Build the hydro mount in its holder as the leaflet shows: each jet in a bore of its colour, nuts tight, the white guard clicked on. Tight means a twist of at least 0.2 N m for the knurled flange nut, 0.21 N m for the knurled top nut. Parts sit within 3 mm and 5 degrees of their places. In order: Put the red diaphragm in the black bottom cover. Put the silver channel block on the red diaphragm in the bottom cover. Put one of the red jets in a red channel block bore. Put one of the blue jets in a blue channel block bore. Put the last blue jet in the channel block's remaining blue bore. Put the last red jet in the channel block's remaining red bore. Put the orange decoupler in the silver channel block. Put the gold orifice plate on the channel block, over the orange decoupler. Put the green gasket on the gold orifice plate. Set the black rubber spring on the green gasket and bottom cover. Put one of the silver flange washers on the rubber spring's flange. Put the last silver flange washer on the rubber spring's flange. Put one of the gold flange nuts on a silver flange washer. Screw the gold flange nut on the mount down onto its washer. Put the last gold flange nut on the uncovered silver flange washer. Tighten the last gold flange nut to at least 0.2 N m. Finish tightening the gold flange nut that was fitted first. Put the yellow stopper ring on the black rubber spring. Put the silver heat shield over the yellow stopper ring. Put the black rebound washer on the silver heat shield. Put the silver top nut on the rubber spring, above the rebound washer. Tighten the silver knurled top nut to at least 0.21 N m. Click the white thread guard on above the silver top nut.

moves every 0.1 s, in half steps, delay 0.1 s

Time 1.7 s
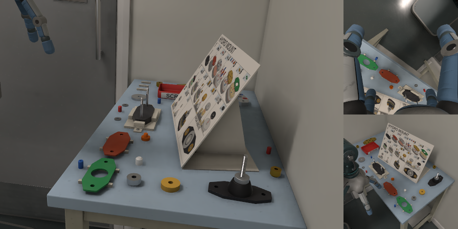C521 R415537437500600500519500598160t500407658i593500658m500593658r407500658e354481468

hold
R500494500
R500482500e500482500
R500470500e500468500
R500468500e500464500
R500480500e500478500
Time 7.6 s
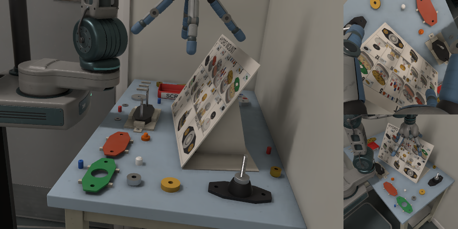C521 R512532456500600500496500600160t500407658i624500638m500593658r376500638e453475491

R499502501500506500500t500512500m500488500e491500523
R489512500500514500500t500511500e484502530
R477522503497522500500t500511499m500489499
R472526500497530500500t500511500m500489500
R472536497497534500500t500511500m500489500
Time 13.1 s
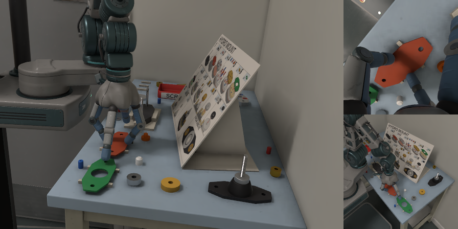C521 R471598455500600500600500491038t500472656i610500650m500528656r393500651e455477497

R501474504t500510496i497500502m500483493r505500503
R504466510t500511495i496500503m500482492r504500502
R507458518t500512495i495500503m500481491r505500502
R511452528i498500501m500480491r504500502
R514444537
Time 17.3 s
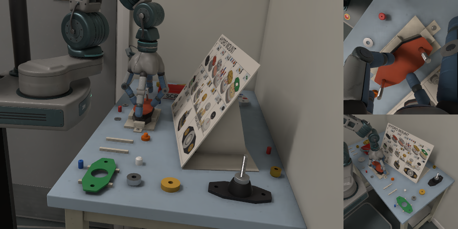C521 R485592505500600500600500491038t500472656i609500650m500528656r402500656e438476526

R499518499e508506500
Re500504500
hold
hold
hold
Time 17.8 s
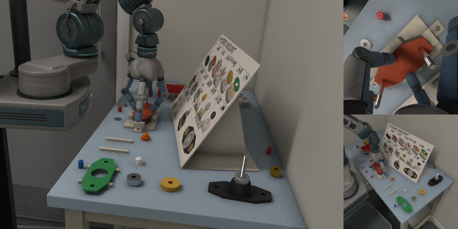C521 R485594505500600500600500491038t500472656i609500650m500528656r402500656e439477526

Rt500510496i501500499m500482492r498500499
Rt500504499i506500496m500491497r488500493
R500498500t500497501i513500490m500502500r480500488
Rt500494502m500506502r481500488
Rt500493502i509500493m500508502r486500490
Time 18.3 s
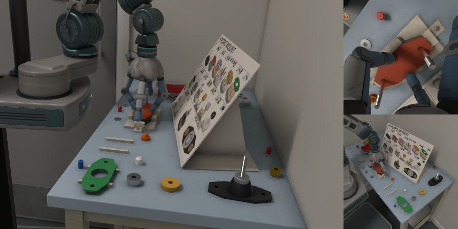C521 R485594505500600500600500491041t500469657i619500643m500529656r386500646e439477526

Rt500496501i505500495m500506502r490500492
Rm500502500
hold
hold
hold
R503480503
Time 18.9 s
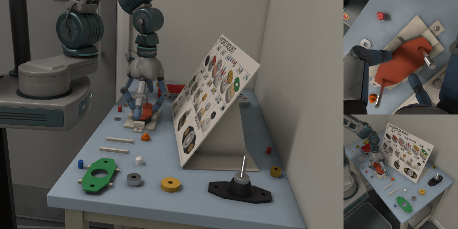C521 R485594505500600500600500491050t500465658i624500638m500534657r376500638e439477526

R506456509
R515432524500498500500
R526422541500496500500
R540422558500494500500
R549428570501494501500
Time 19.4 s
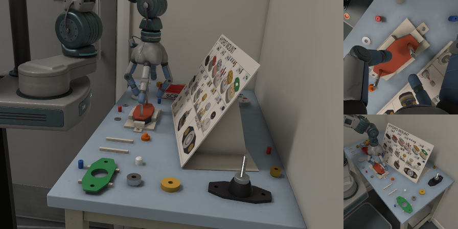C521 R488581510501600500600499493050t500465658i624500638m500534657r376500638e431476530

R557434576501492501500
R561438577500492500500e524504510
R566440576500492500500e535506513
R566442573503492500500
R573442569503492500500
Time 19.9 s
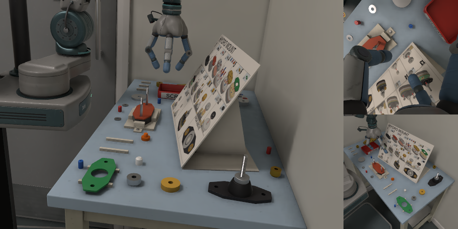C521 R502563529500600499600500499050t500465658i624500638m500534657r376500638e433477532

R576440566500492500500
R576440566500492500500
R579440563501492499500
R583440556501494499500
R586442553503492500500
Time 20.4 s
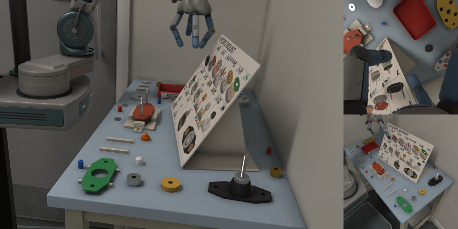C521 R523546548500600499600500506050t500465658i624500638m500534657r376500638e455481536

R590450552503492500500
R593462546500492500500
R583496539500494500500
R575538536501494499500
R562574529501494499500
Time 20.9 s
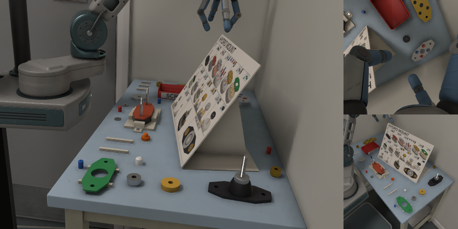C521 R545538560500600499599501513050t500465658i624500638m500534657r376500638e481493539

R554596520
R551606518503496500500
R548608517
R549608516501496499500e540542509
R549608513e541552508
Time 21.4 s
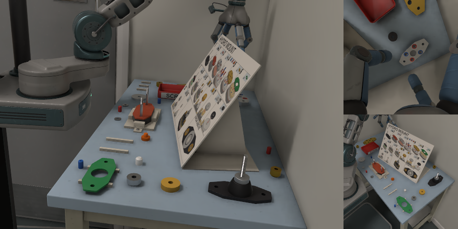C521 R558563566499600500599501516050t500465658i624500638m500534657r376500638e493505541

R548606512500496497500
R548600512
R540582509501496499500
R530562505
R517534503
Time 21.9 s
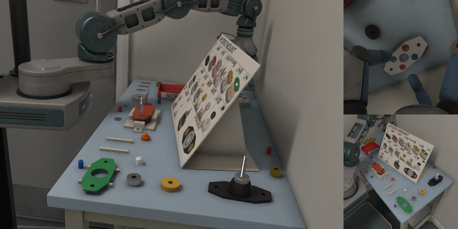C521 R569587569499600500598501520050t500465658i624500638m500534657r376500638e503522542

hold
hold
hold
hold
hold
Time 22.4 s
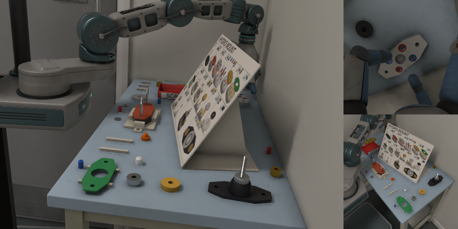C521 R571589569500600500598500520050t500465658i624500638m500534657r376500638e504523542

hold
R501500499
hold
R501500499
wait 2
R501518499
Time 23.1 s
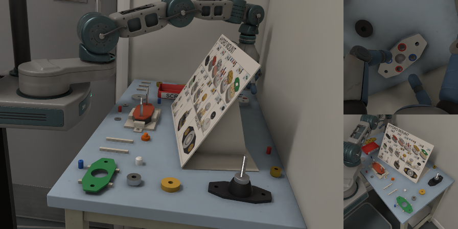C521 R571589569500600500598500520050t500465658i624500638m500534657r376500638e504524541

R500536497
R501542499
R500536500
R500522500
hold
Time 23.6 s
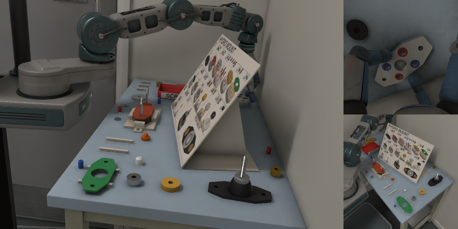C521 R571598569500600500598500520050t500465658i624500638m500534657r376500638e505526542

hold
Rm500496500
Rt500501500
Rm500499500
Rt500507498i499500501m500493498r501500501
Ri497500502m500493497r503500503
R500500500i496500503m500492497r504500503
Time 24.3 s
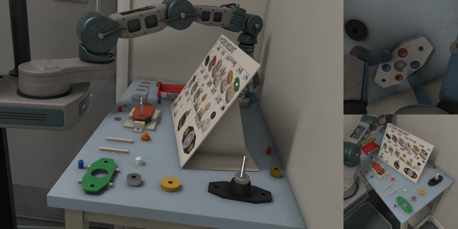C521 R571598569500600500598500520042t500469657i623500639m500530657r377500639e505526542

Rt500505499i496500504m500493498r504500503
Rt500504499i495500504m500494498r504500503
Ri494500505m500493498r506500505
Rt500505498m500491497
Rt500506498i494500504m500490497r506500505
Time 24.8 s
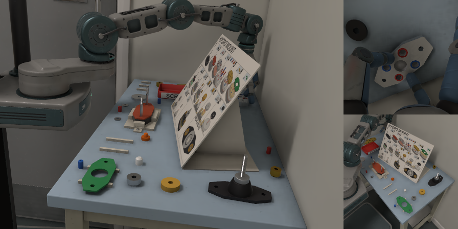C521 R571597569500600500598500520038t500471656i616500645m500528656r384500645e505526542

Rt500507498i495500503m500489496r505500504
R500498500t500508497i495500503m500488495
R499490499i496500503m500487494r501500501
R499478496t500509496i496500503m500485494
R497464494t500510496i496500503m500484493r499500499
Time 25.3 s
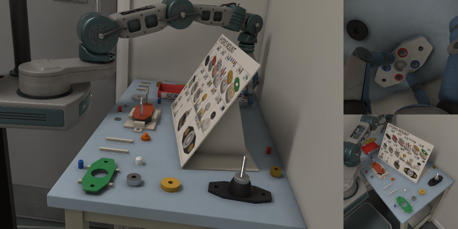C521 R571596569500600500598500520038t500471656i609500650m500528656r388500648e504524542

R496456490
R493448484500502500500t500512495i497500502m500482492
R488442479m500480491e482464496
R483434474500502500500t500513494i498500501m500479490r501500500
R481424472500502500500
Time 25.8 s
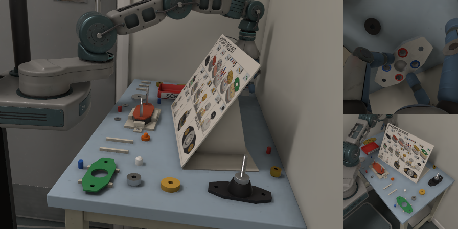C521 R569584565500600500598500519037t500471656i605500652m500528656r388500648e502518540

R481416466499504501500t500515494i498500501m500477489r503500502
R479408462499504501500t500515493i497500502r507500505
R476402462500504500500
R472396460500504500500
R472394460i499500500m500476488r498500499
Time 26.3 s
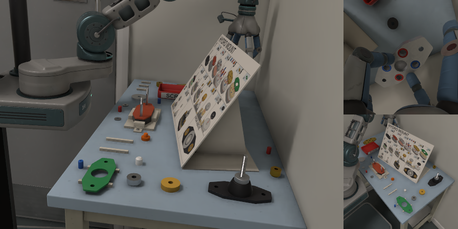C521 R563558555501600500599499515037t500472656i602500654m500529657r395500653e494502535

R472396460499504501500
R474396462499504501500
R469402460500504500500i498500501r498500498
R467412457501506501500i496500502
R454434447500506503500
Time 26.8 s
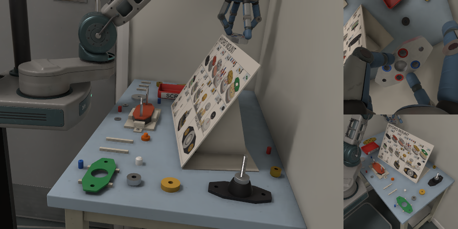C521 R555532544501600500599499512037t500472656i599500655m500529657r391500651e490494528

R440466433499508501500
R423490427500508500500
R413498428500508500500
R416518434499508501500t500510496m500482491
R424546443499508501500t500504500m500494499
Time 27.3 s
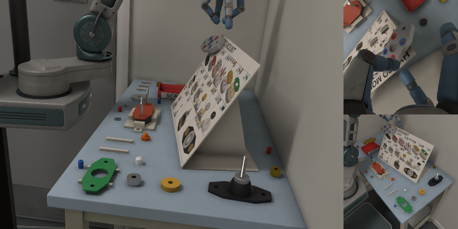C521 R536529526501600500600499505001t500486649i597500656m500506646r391500650e465480523

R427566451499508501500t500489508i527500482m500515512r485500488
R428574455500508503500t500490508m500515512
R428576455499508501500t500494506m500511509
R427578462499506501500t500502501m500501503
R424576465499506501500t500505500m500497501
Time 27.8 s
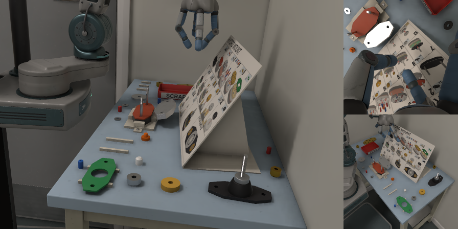C521 R519547515500600500600500498020t500478658i622500640m500518657r377500639e449476523

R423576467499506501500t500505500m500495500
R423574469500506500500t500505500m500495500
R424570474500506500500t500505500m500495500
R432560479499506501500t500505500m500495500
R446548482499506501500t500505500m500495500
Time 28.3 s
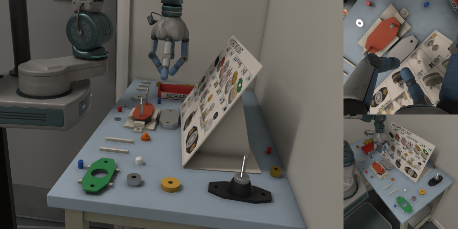C521 R498567507500600501600500492005t500487658i624500638m500511658r376500639e433476526

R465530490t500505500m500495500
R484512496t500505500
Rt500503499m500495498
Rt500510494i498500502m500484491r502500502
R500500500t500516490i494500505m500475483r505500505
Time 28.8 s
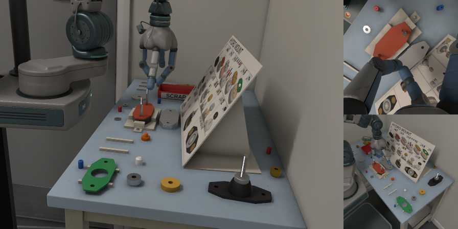C521 R493571506500600500600500491000t500492658i624500638m500507658r376500639e431476527

R501504499t500518489i493500506m500473481r507500506
R513518499t500507494i496500503m500485489r504500503
R525536497500498500500t500489499i502500498m500508497r498500498
R538556496t500480501i506500495m500525500r494500495
R545568495499496499500t500481502i506500495m500527502r494500495
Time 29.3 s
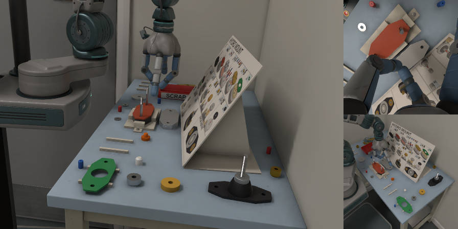C521 R497577505500600500600500492001t500488655i619500642m500508655r381500642e436476525

R544564496t500484502
R535550496499498499500m500509501e560512487
R520528497
hold
hold
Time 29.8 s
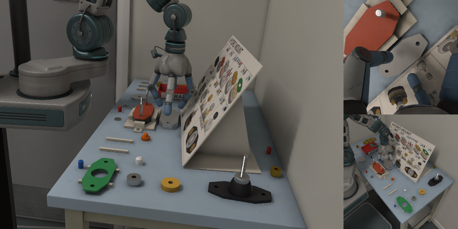C521 R505589505500600499600500494045t500468658i624500638m500532658r376500638e452478520

hold
hold
R500518500
R500536500
R500542500501500501500
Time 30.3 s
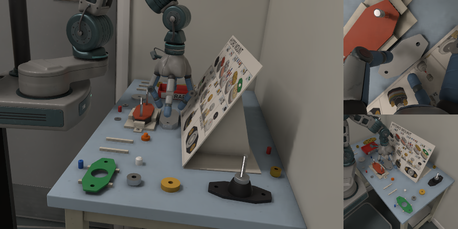C521 R505592505500600499600500494046t500468658i624500638m500532658r376500638e453478520

R499536499
R499520499
hold
hold
Rt500504501m500495500
hold
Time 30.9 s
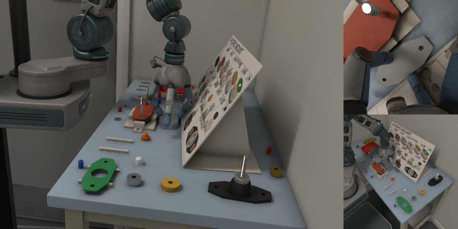C521 R505597504500600500600500494043t500470657i624500638m500532658r376500638e459479518

Rt500504500m500494500
Rt500506500m500494500
Rt500502499m500499499
Rt500509496i498500502m500489495r502500501
Rt500515493i495500504m500478490r505500504
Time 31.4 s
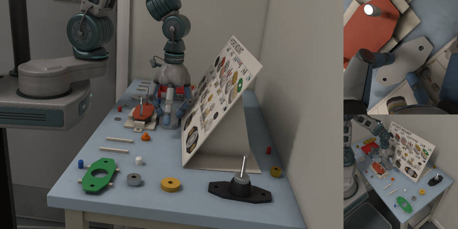C521 R505597504500600500600500494037t500473658i624500638m500529658r376500638e458479518

Rt500520490i493500506m500471485r507500506
Ri493500506r507500505
Ri493500505r507500505
Ri493500505r507500505
Ri493500505r507500505
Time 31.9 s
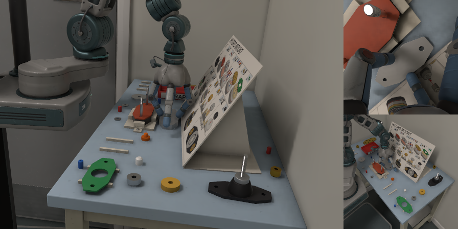C521 R505597504500600500600500494037t500473658i616500645m500529658r384500645e458479518

R501502501i493500505r507500505
R501500501i493500505r507500504
R501496501i493500504r507500504
R500494500i496500502r508500504
R500490500
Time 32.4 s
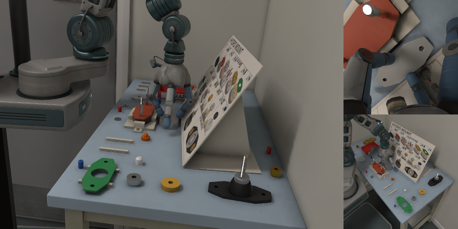C521 R505597505500600500600500494037t500473657i606500652m500529658r394500651e458479518

R499486499t500519491i497500502r505500503
R497482500i496500502r504500502
R497480500
hold
R500494500
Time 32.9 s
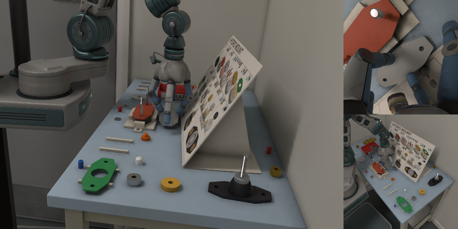C521 R505594505500600500600500494037t500473657i600500655m500529658r402500655e455478519

R500498500i498500501
hold
hold
R500490497
R501478496
R500468489
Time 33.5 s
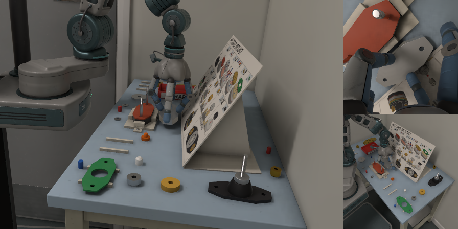C521 R505592504500600500600500494037t500473657i598500656m500529658r403500655e454478520

R500464480
R499466465
R498472449
R495482441
R491488436500502500500
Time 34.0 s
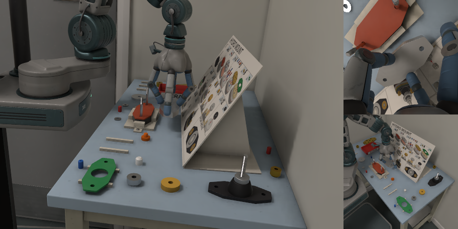C521 R504584496500600500600500494037t500473657i598500656m500529658r403500655e450477518

R487490438
R482490439
R478490440
R472490443
R467490446500502500500
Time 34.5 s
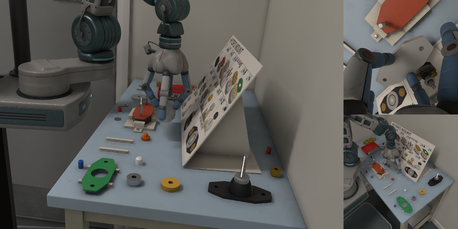C521 R500582480500600500600500493037t500473657i598500656m500529658r403500655e451476513

R462488450
R458490451
R454490456
R450490460499502501500
R448492464
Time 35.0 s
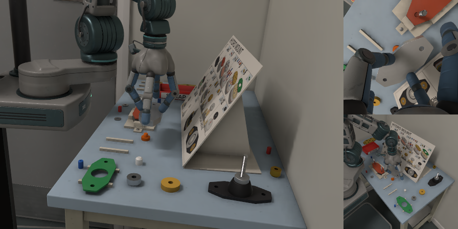C521 R489579467500600500600500492037t500473657i598500656m500529658r403500655e448476513

R447500468
R445510473500502500500
R451524478
R458538483
R469550488e509502466
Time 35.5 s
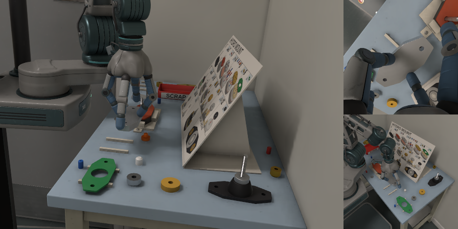C521 R476583460501600500600499491037t500473657i598500656m500529658r403500655e449476511

R477554494e515502461
R487548496e509504463
R493538501
R499520501
R500506500
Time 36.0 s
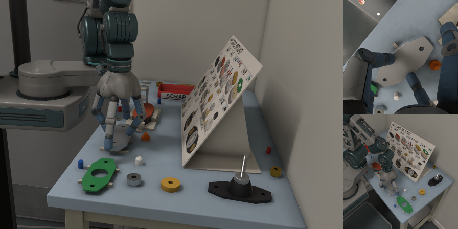C521 R471595458500600500600500491037t500473657i598500656m500529658r403500655e453477503

Re484512504
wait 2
R500500500t500516492i502500499m500475487r498500499
Rt500504496i512500493m500489494r487500493
Rt500490500i515500491m500507499r483500490
Rt500485501i522500485m500513500r479500487
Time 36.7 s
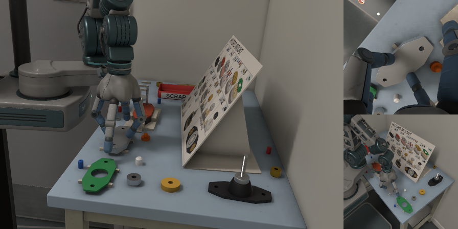C521 R471595458500600500600500491038t500471656i607500651m500528656r393500650e453477503

Rt500485501m500516501r484500488
Rt500492501i511500491m500510501r489500491
Rt500498500i505500495m500504500
hold
R499502490
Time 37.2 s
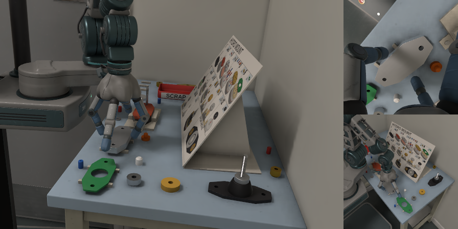C521 R471595458500600500600500491066t500457658i624500639m500542657r376500638e453477503

R499508473
R500516466
R500524472
R499522484
hold
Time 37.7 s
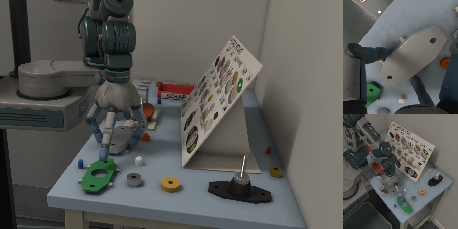C521 R471600452500600500600500491066t500457658i624500638m500542657r376500638e456478494

Re494512511
hold
hold
hold
hold
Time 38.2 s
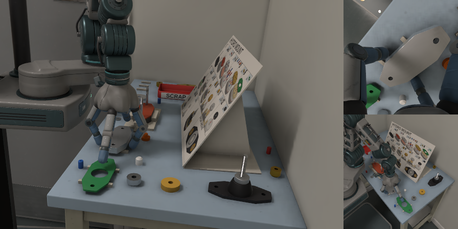C521 R471600452500600500600500491066t500458658i624500638m500542657r376500638e455479495

hold
hold
R500500500
R499500501
hold
